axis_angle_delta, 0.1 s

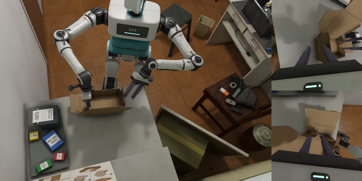R 570 -224 915, 7 2 -100, -97 -23 -7, 41. L 503 31 935, 52 -40 -75, 20 -80 57, 55. Base. Camera 1146 -33 2144, -49 7 -87, -7 99 12

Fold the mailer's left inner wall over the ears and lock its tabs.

right position: -0.3 0.0 -1.1; rotation: -0.65 0.75 0.10 0.7; gripper: 2.7
left position: 0.4 -1.6 0.4; rotation: -0.97 0.23 0.08 0.5; gripper: 5.5
